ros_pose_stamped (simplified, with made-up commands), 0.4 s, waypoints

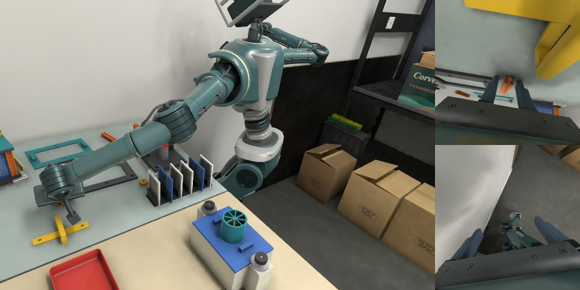R 101 -469 217, 0 0 -100, -98 -18 0, 110. L 346 634 16, 51 -39 -76, 61 80 0, 36. Base. Camera -268 1084 613, 29 -82 -49, -92 -39 11
right_pose: {position: {x: 0.1015, y: -0.4690, z: 0.2167}, orientation: {x: 0.767, y: -0.642, z: 0.002, w: 0.001}}
right_gripper: {position: 0.1100}
left_pose: {position: {x: 0.3461, y: 0.6343, z: 0.0161}, orientation: {x: 0.300, y: 0.890, z: -0.109, w: 0.325}}
left_gripper: {position: 0.0360}
base: {forward: 0.0000, left: 0.0000, turn_left: 0.000}

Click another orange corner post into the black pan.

left_pose: {position: {x: 0.3456, y: 0.6344, z: 0.0162}, orientation: {x: 0.301, y: 0.891, z: -0.112, w: 0.320}}
left_gripper: {position: 0.0000}
base: {forward: -0.0002, left: -0.0003, turn_left: 0.000}
